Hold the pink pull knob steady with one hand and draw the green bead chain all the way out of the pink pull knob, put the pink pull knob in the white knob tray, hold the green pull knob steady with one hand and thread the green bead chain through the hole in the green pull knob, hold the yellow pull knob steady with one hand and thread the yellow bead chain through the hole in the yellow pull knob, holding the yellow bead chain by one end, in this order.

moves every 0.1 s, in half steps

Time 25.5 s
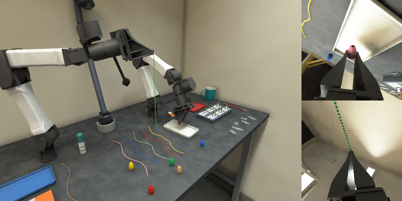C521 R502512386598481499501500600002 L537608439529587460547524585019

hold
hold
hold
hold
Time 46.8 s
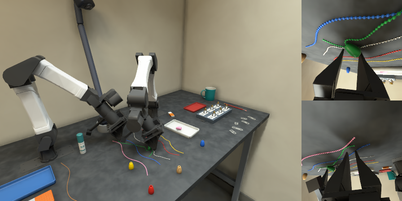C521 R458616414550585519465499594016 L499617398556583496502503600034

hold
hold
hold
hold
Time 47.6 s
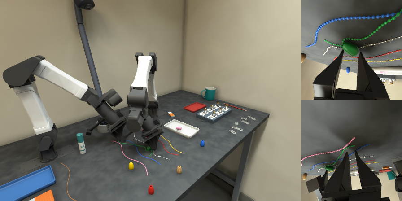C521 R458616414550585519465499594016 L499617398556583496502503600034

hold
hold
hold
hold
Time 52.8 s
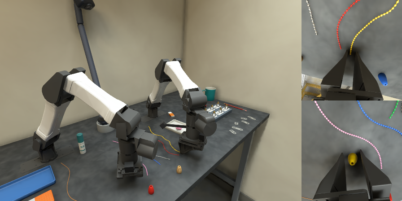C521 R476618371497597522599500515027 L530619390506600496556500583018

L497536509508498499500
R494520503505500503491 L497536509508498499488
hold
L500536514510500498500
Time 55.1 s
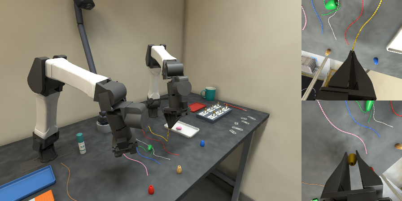C521 R477596372515597520598482512019 L514589403511594468574514566003

R525496514514520514500 L370322609397590468500
R523506516515520518500 L375320602393590467500
R521508517515520520500 L383314588387586468500
R521502519515520518500 L400298545381574469500
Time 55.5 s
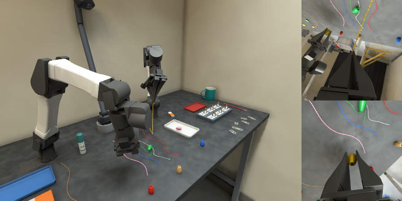C521 R480596373512597523599487504019 L497563418502566425594524524003

R522494521515520516500 L418284495375560470500
R522492521512520514500 L438284433376542472500
R522492523513520516500 L450292385376526474500
R522496521513520516500 L457310353383516479500
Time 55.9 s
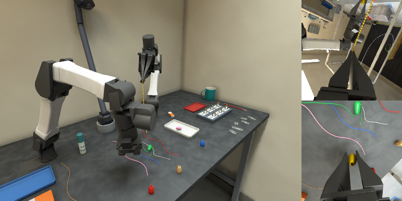C521 R483595374509596526600491496019 L487538418485523404598516488003

R522498521513518516500 L459332337395508481500
R519498519512516514500 L460352332417504485500
R513498520510514511500 L461366340438502490500
R498494523 L468384369
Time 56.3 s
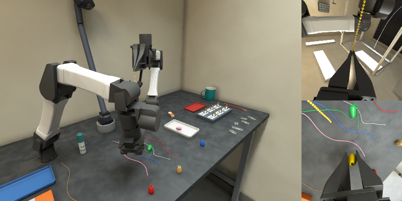C521 R485595375506596529599497489019 L481524396481491402598503480003

R482490527505508503500 L477396398
R474488529502504502500 L486402439472498501500
R468486528 L493418473
R475480522 L496442488484498501500
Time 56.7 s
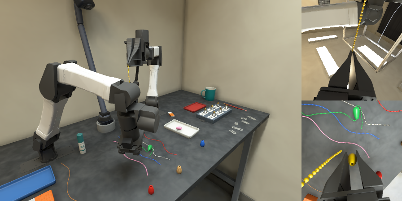C521 R482596377503595530599501487019 L478515384480482404598500480003

R490476516
hold
hold
hold
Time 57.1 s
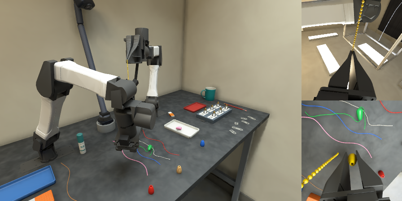C521 R481594378504595530599500487019 L478513383480481404598500480003

hold
hold
hold
hold
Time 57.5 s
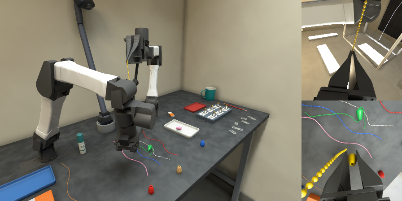C521 R481594378504595530599500487019 L478513383480481404598500480003

hold
hold
hold
hold
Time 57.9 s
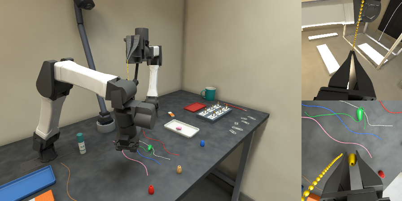C521 R481594378504595530599500487019 L478513383480481404598500480003

hold
hold
hold
hold
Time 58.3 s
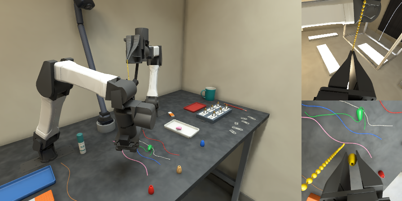C521 R481594378504595530599500487019 L478513383480481404598500480003

hold
hold
hold
hold
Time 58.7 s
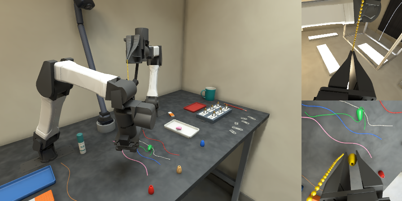C521 R481594378504595530599500487019 L478513383480481404598500480003

hold
hold
hold
hold
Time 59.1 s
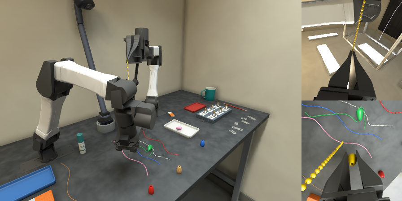C521 R481594378504595530599500487019 L478513383480481404598500480003

hold
hold
hold
hold
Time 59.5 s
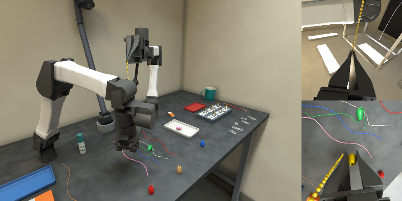C521 R481594378504595530599500487019 L478513383480481404598500480003

R503494508497502494500 L500472498492498501500
R506498509 L500466498490498502500
R502506526495502495500 L500460500486498502500
R497512543493502493500 L500454500484498503500
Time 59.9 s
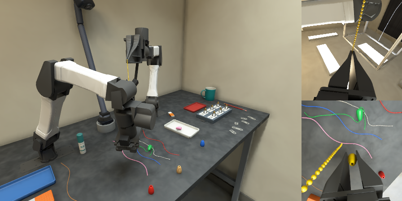C521 R481595379504595530599500486019 L478513384480480404598500480003

R488518563491500495500 L500452500482498503500
R480520574491498495500 L500454500
R477518569 L500466498490500502500
R479516556493498495500 L497480496496500501500
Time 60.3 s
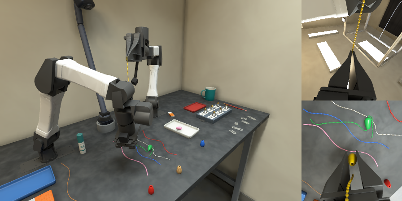C521 R478598388503596528599501488019 L478511384481477405598500480003

R486510537 L497496496502500498500
R493504519 L497510496508498497500
R500500510495502495500 L497514496510498496500
hold
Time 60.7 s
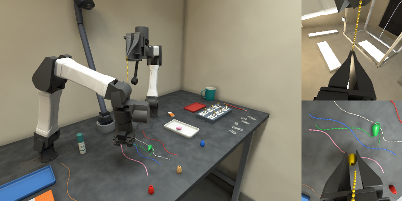C521 R475600392502596528599501489019 L478511384480477405598500480003

L499512496
hold
hold
hold
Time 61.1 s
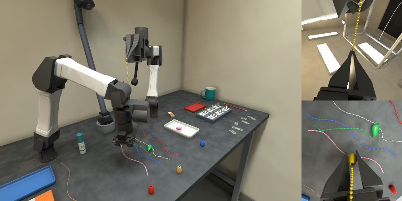C521 R475600393503596527599500488019 L478512384480480404598500480003

hold
hold
hold
hold
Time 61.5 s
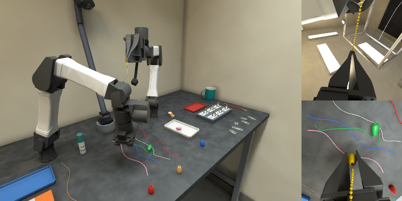C521 R475600393503596527599500488019 L478512384480480404598500480003

hold
R503494506501500496500 L501496496
R507494507503500493500 L502492498498500500500
L502490498
R509494507 L500490498496500501500
R507494507505500495500 L500498500500500500500
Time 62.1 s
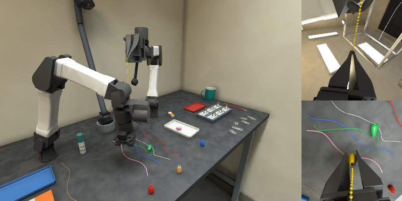C521 R476600393504596527599499488019 L478512384480480404598500480003

R507496507 L498508500504500499500
R505496505 L498514500506500499500
L498518500508500499500
L500520498
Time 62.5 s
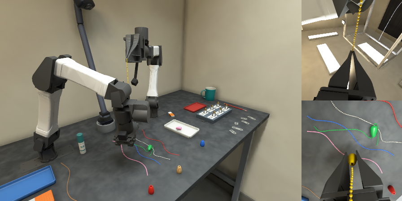C521 R476600393504596528599499488019 L478513384480480404598500480003

hold
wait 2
L500520498508500499500
L500526498510500496500
L500530498512500496500
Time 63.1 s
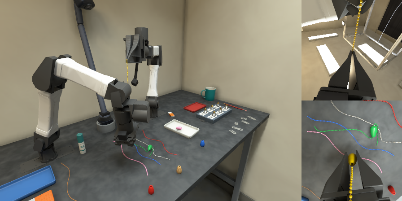C521 R476600393504596528599499488019 L478513384480482404598500480003

L500532500513500496500
L500530500
L500530500512500496500
L500528500512500496500
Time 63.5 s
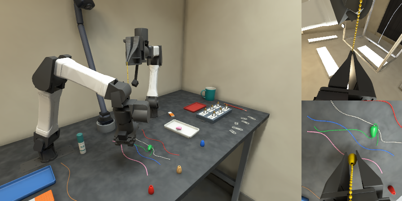C521 R476600393504596528599499488019 L478516384480485403598500480003

L500528500512500496500
L500530500512500496500
L502534500513500496500
L502540502517500495500
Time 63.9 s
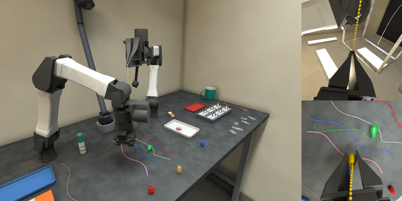C521 R476600393504596528599499488019 L478517384480488403598500480003

L503552504521500494500
L500572500529500493500
L500592500537500492500
L501614504545500491500
